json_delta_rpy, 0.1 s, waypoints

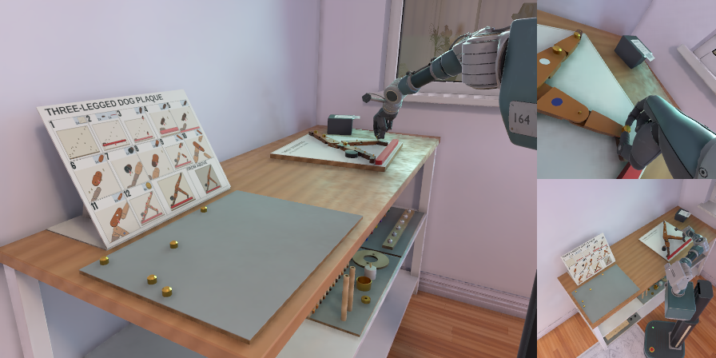R -108 -848 38, 1 0 -100, -22 -98 0, 3, tips 18 33 106, 18 59 108, 7 44 64, -10 41 58, -22 41 52. Base. Camera 702 527 368, -25 -92 -31, -97 26 0

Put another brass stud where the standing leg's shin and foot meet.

{"arm": {"position": {"x": 0.1, "y": -0.3, "z": -6.4}, "rotation": {"roll": 0.1, "pitch": 0.2, "yaw": 0.3}, "grip": 0.00, "thumb": {"thumb_x": 0.2, "thumb_y": 2.9, "thumb_z": -1.4}, "index": {"index_x": 1.2, "index_y": -3.6, "index_z": -1.5}, "middle": {"middle_x": 0.0, "middle_y": 0.0, "middle_z": -0.1}, "ring": {"ring_x": -0.1, "ring_y": 0.2, "ring_z": -0.1}, "little": {"little_x": 0.3, "little_y": 0.0, "little_z": -0.1}}}
